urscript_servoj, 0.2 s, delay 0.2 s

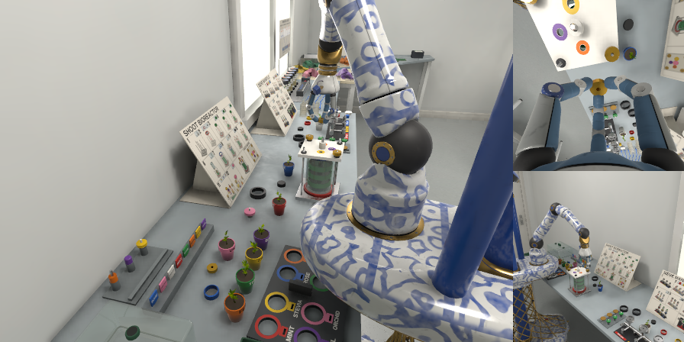R joints 28 31 -40 96 24 62 -43, 319 -393 252, 3 2 -100, 84 -54 1, 21, tips 0 -19 146, 16 9 146, -15 9 146. Torso joints 592. Base. Camera 60 607 602, 40 -78 -48, -89 -45 -2
servoj([0.4879, 0.5328, -0.7033, 1.6787, 0.4189, 1.0891, -0.7552])
rq_move(218)
set_thumb([0.000, -0.019, 0.146])
set_index([0.016, 0.009, 0.146])
set_middle([-0.015, 0.009, 0.146])
set_torso([0.592])
set_base([0.000, 0.000, 0.0000])

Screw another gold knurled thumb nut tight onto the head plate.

servoj([0.5705, 0.4180, -0.5828, 1.7887, 0.2918, 0.9909, -1.3299])
rq_move(244)
set_thumb([0.000, -0.006, 0.140])
set_index([0.000, 0.000, 0.137])
set_middle([0.000, 0.000, 0.138])
